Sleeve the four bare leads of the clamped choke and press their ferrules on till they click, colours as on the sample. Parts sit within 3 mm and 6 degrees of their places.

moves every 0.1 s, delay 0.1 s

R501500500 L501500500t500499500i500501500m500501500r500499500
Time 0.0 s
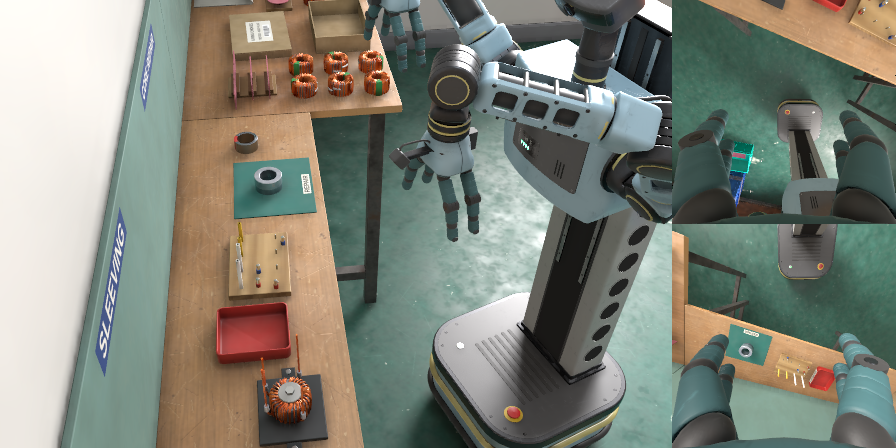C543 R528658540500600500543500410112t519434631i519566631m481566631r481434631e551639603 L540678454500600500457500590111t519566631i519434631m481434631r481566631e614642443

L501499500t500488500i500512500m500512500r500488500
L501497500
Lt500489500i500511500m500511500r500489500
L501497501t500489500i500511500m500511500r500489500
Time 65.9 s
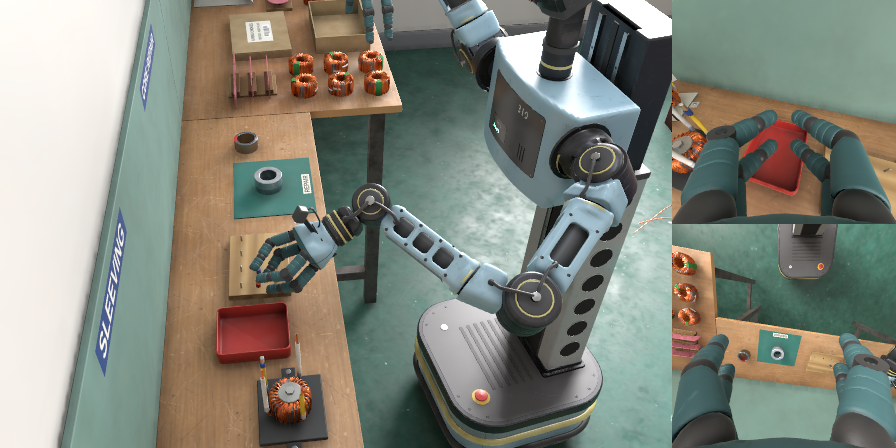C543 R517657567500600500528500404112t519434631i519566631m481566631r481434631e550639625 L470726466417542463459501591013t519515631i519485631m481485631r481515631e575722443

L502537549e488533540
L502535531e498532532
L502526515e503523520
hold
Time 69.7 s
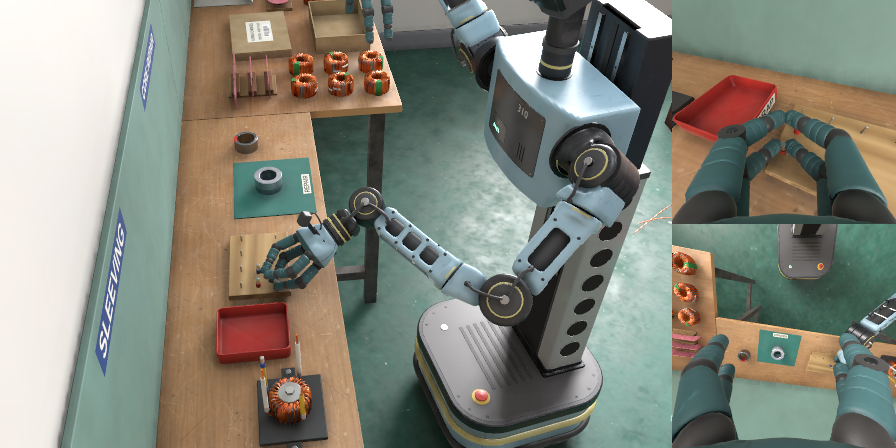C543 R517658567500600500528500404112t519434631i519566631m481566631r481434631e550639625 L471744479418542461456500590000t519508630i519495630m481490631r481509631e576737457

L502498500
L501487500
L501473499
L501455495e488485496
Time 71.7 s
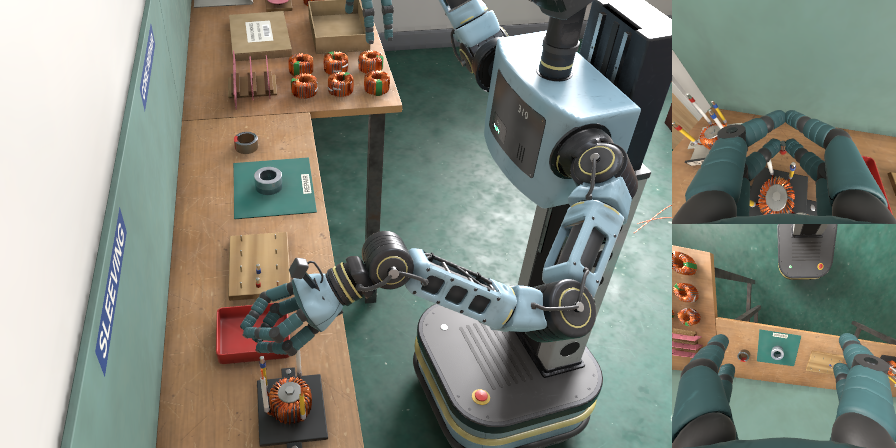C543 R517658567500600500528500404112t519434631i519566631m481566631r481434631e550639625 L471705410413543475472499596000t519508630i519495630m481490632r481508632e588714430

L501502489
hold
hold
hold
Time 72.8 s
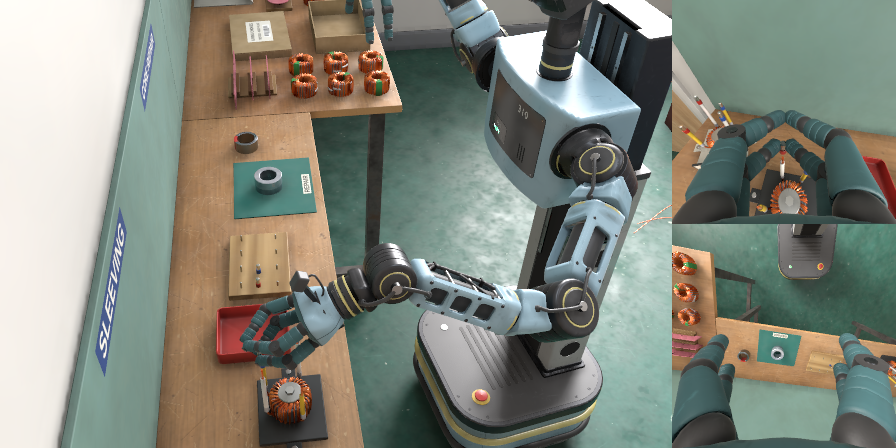C543 R517658567500600500528500404112t519434631i519566631m481566631r481434631e550639625 L471706407413542475472500596000t519508630i519494630m481490632r481508632e588714430

hold
Li500503499
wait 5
L501506500
L501513500
L502516500500501501500
L502516501
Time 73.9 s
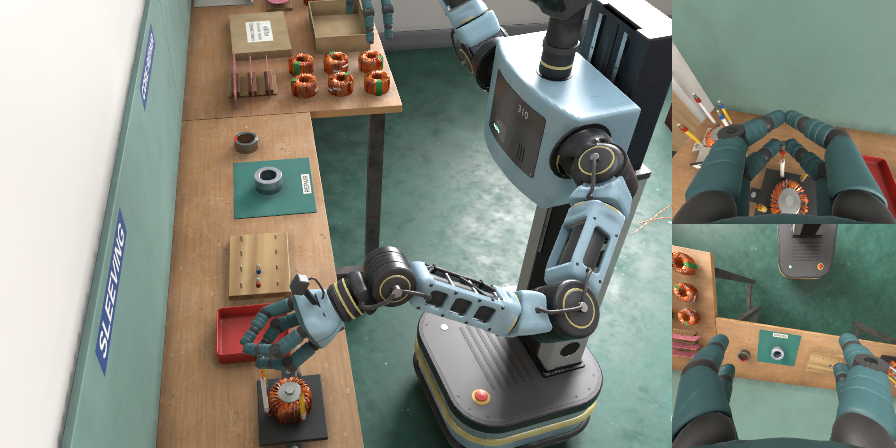C543 R517658567500600500528500404112t519434631i519566631m481566631r481434631e550639625 L471709407413542475472499596000t519508630i519494630m481490632r481508632e589715430

L502514501
L501513501500500500500
L501513501
L500512501
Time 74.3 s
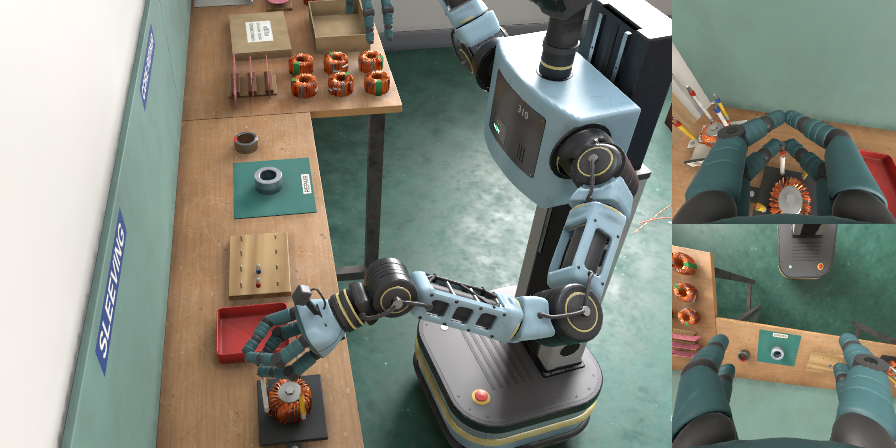C543 R517658567500600500528500404112t519434631i519566631m481566631r481434631e550639625 L471713407413542475472499596000t519508630i519494630m481490632r481508632e591717430

L501508501t500501500i500500499m500503498r500496498
Lt500504501i500495500m500499499r500502499
Lt500507501i500491501m500496500r500506500
L501500501m500496500r500507500
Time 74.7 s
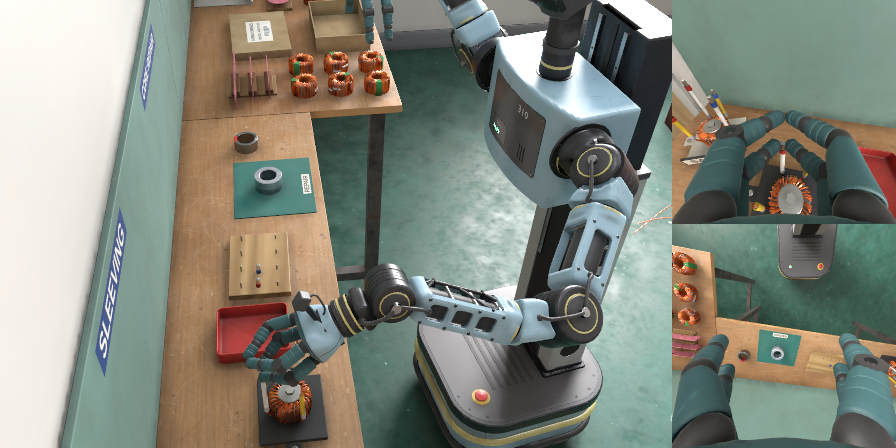C543 R517658567500600500528500404112t519434631i519566631m481566631r481434631e550639625 L471716407413542475472499596004t519511631i519490631m481488631r481510631e591718430

Lm500496500
Lm500498500
Lr500501500
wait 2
L501490501
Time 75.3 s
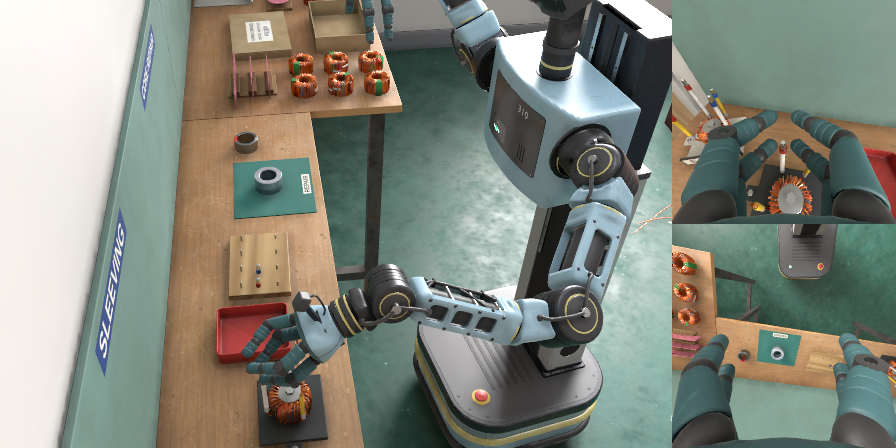C543 R517658567500600500528500404112t519434631i519566631m481566631r481434631e550639625 L471716407413542475472499596013t519515631i519485631m481485631r481515631e591718430

L500482503
L499482508
L497489513499500500500
L497499512
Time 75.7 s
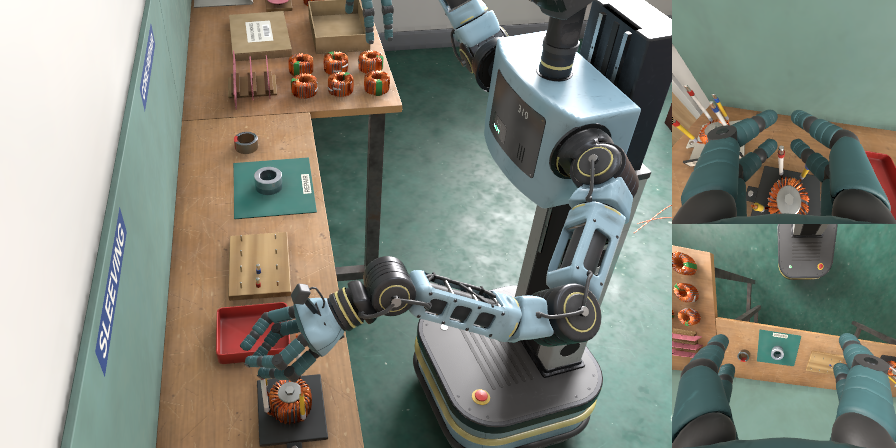C543 R517658567500600500528500404112t519434631i519566631m481566631r481434631e550639625 L471711409413542475472499596013t519515631i519485631m481485631r481515631e590717431

L497507508
L499513504
L499516501
L499521500m500501500
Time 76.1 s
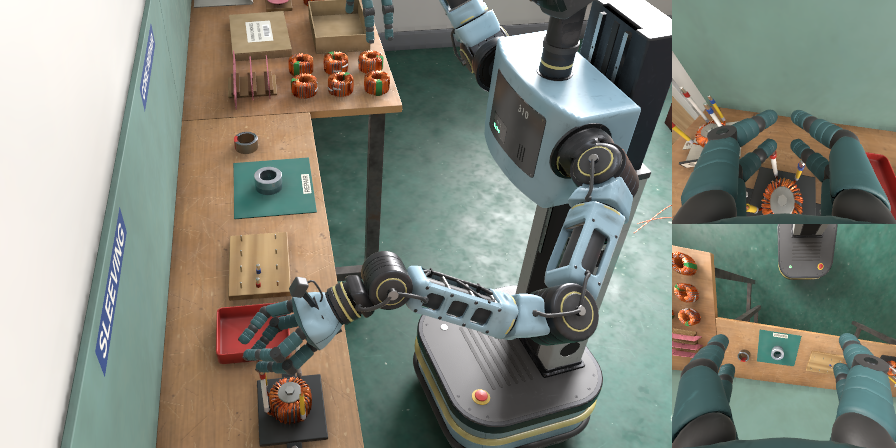C543 R518657567500600500528500404112t519434631i519566631m481566631r481434631e550639625 L470712410412541475472501596013t519515631i519485631m481484631r481515631e589718431

L498525499
L497525499502500498500
Lm500502500
hold
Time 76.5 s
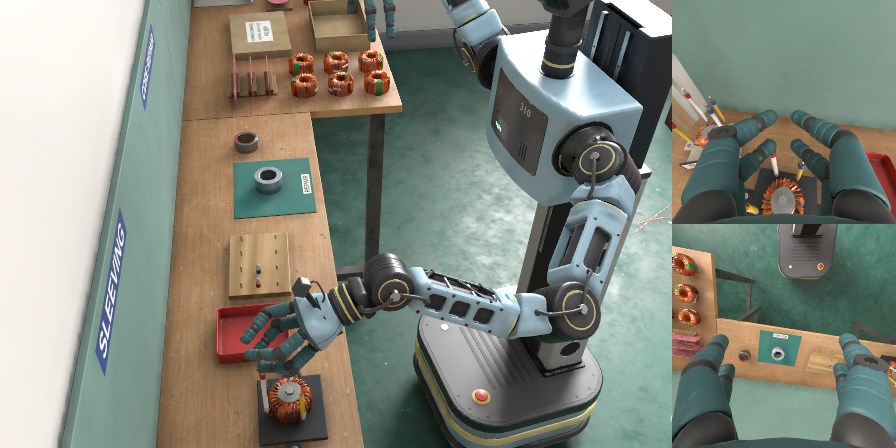C543 R518657568500600500528500404112t519434631i519566631m481566631r481434631e550639625 L471713411412539474473502596013t519515631i519485631m481483631r481515631e589719431

hold
L498511499m500503501e501497498
L500496501e499493497
L500478505m500504501
L499463513
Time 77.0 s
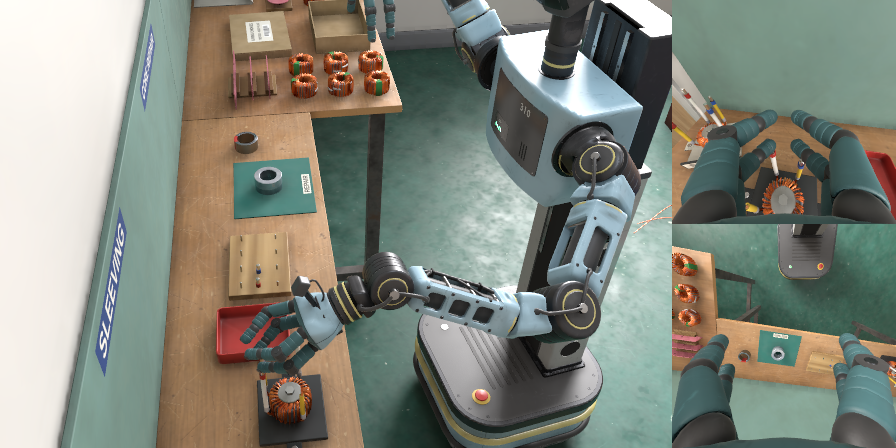C543 R518658567500600500528500404112t519434631i519566631m481566631r481434631e550639625 L470712411413541474473502596013t519515631i519485631m481483632r481515631e589717431

L498469531502504500500
L498488549501507501500m500500499
L496512561500510501500
L493527566500511500500e497517509
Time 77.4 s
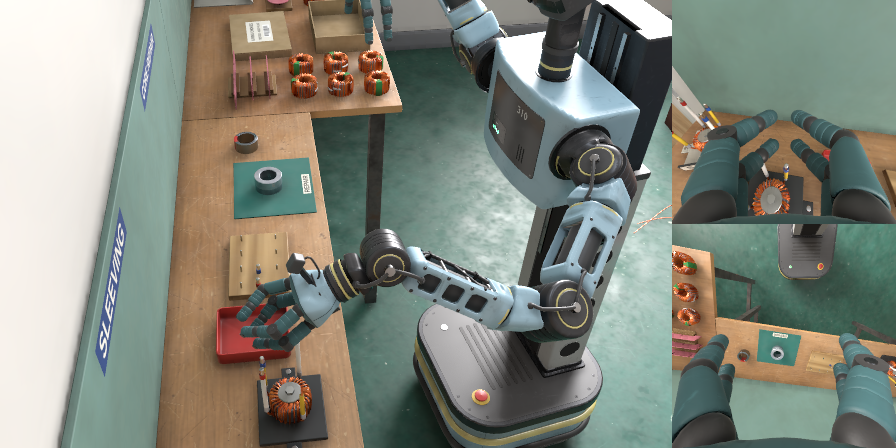C543 R517657567500600500528500404112t519434631i519566631m481566631r481434631e550639625 L469706420412542478476500597013t519515631i519485631m481486631r481515631e587717432

L491533569500511500500m500499500e496518511
L491535570500511500500m500499500
L492535571500511500500
L492535571500511500500
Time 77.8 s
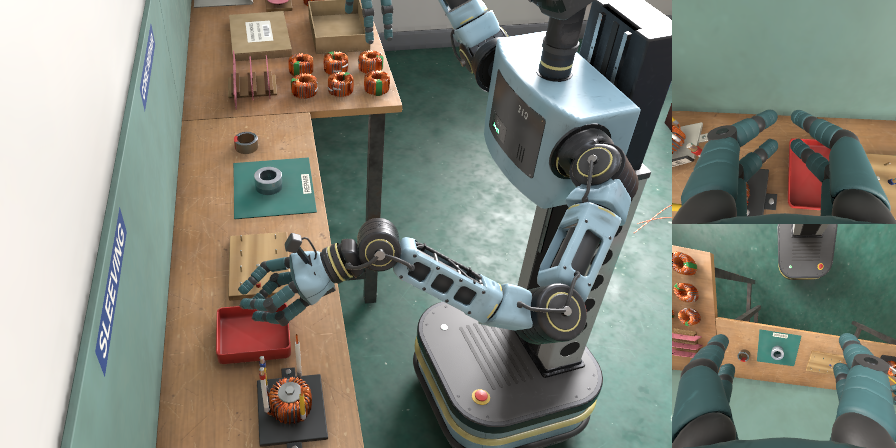C543 R517657567500600500528500404112t519434631i519566631m481566631r481434631e550639625 L467715441410542488487500599013t519515631i519485631m481485631r481515631e585723436

L492534571500510500500
L492535571500510500500e488519522
L492534571501510500500e488518523
L493534568500510500500e488517523
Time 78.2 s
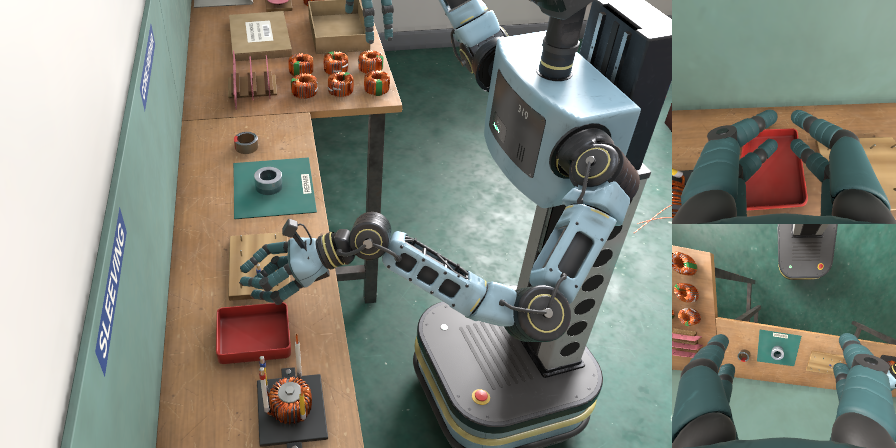C543 R517657567500600500528500404112t519434631i519566631m481566631r481434631e550639625 L464726463409542498498501600013t519515631i519485631m481485631r481515631e582729442

L495532554500509500500
L497529538
L499520521
hold
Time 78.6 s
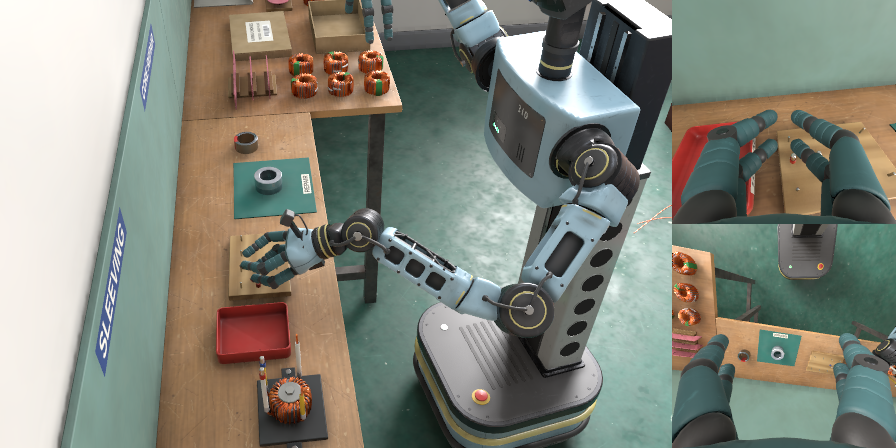C543 R517658567500600500528500404112t519434631i519566631m481566631r481434631e550639625 L462737480410542506506501600013t519515631i519485631m481485631r481515631e580733448

hold
hold
hold
hold
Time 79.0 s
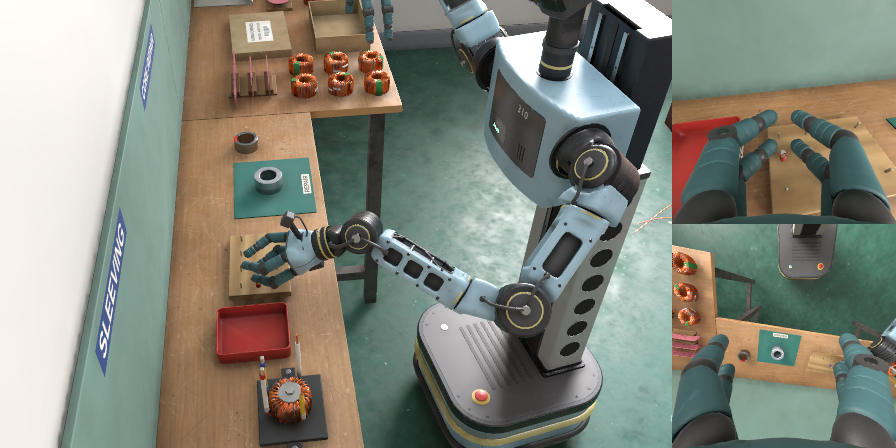C543 R517658567500600500528500404112t519434631i519566631m481566631r481434631e550639625 L462738480410542506507500600013t519515631i519485631m481485631r481515631e580734448

hold
hold
L501499499
L501499498
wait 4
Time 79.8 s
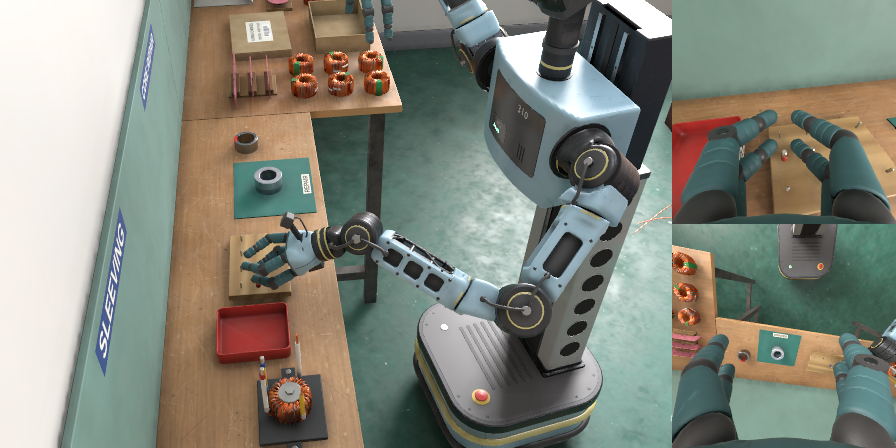C543 R517658567500600500528500404112t519434631i519566631m481566631r481434631e550639625 L462738480410542506507500600013t519515631i519485631m481485631r481515631e580734448

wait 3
L501505501
L501511501
L502515501
L502516501
hold
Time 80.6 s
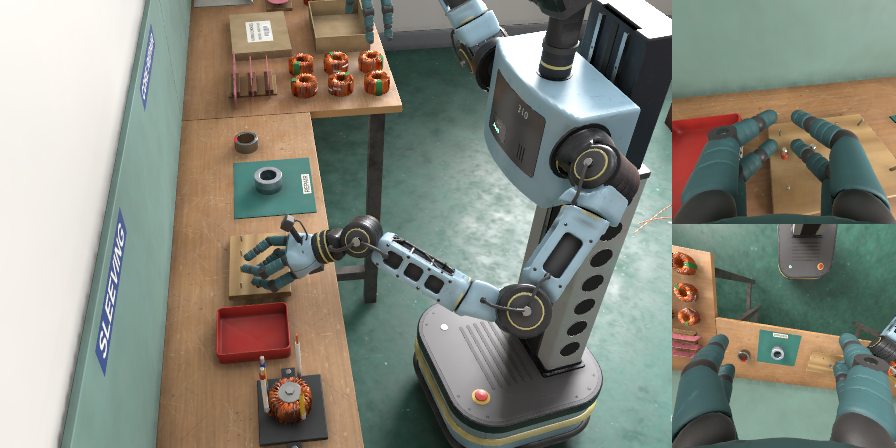C543 R517658567500600500528500404112t519434631i519566631m481566631r481434631e550639625 L462741480410542506507500600013t519515631i519485631m481485631r481515631e581735449

L501507500
hold
Lt500494500i500506500m500505500r500494500
hold
